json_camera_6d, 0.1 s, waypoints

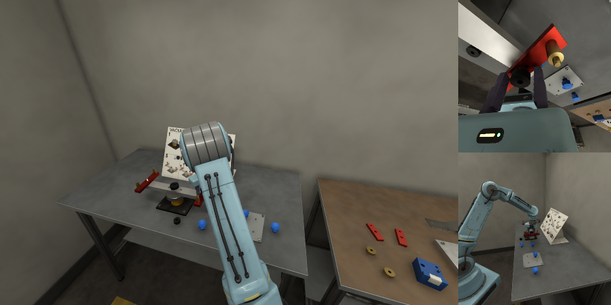R -98 159 805, 1 87 49, 76 -32 56, 44. Base. Camera 664, 0 -87 -50
{"arm": {"position": [-0.098, 0.159, 0.805], "rotation": [-0.646, -0.371, 0.667, 0.763, -0.323, 0.559], "gripper": 0.044}, "base": [0.000, 0.000, 0.000]}

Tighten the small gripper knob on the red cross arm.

{"arm": {"position": [-0.108, 0.154, 0.814], "rotation": [-0.981, -0.089, 0.175, 0.196, -0.480, 0.855], "gripper": 0.044}, "base": [0.000, 0.000, 0.000]}
